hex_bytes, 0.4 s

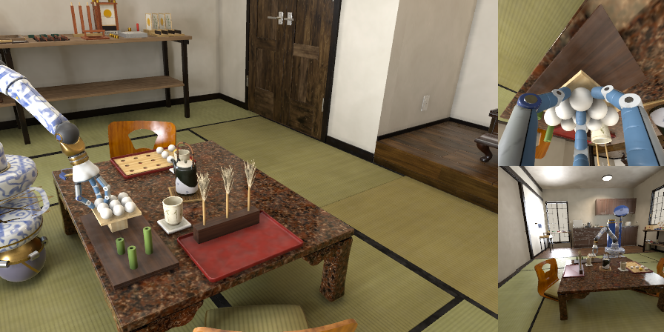R -507 663 1174, 30 95 -6, 64 -15 75, 37, tips 0 -26 146, 23 13 147, -23 13 147. Base. Camera 1099, 1 40 91, 100 -2 0

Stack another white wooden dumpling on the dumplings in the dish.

8038087CF800800800B6C8007F380181780F8057F380D801800800800
